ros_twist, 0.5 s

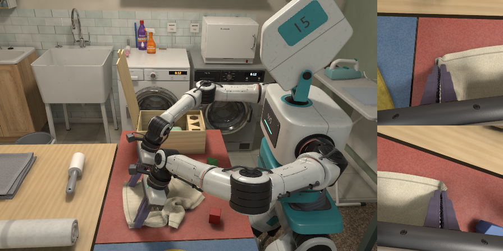R 634 31 18, 40 11 -91, 25 -97 0, 3. L 584 224 18, 37 10 -92, 27 -96 0, 4. Base. Camera 445 893 773, -2 -87 -50, -100 0 3

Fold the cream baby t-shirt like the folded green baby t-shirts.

right_twist: {linear: {x: -0.003, y: 0.002, z: 0.012}, angular: {x: 0.00, y: 0.00, z: 0.00}}
right_gripper: {position: 0.000}
left_twist: {linear: {x: -0.002, y: -0.004, z: 0.012}, angular: {x: 0.00, y: -0.01, z: 0.00}}
left_gripper: {position: 0.000}
cmd_vel: {linear: {x: 0.000, y: 0.000}, angular: {z: 0.000}}
